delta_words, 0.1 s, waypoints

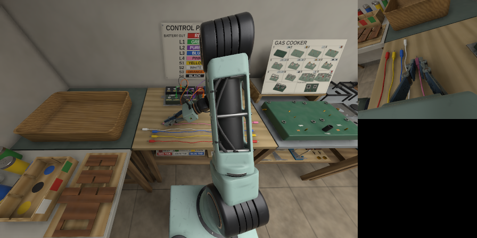R -66 543 439, -82 57 -2, -3 0 100, 12. Base. Camera 564, 0 76 65, 100 0 0

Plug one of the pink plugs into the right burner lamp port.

R up 15 tipaway 1 cw 1 tipright 1 close 12 B500500500
